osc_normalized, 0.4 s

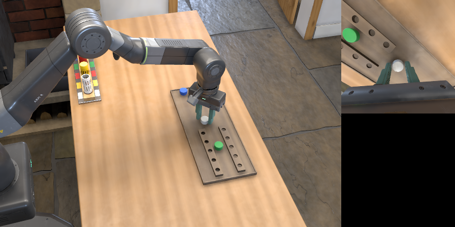R 751 18 31, 0 0 -100, -69 73 0, 33. Base. Camera 359 -895 1040, 20 68 -71, 96 -28 0

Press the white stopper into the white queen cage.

[-0.011, 0.008, 0.054, 0.001, 0.004, 0.000, 0.97, 0.000, 0.000, 0.000]
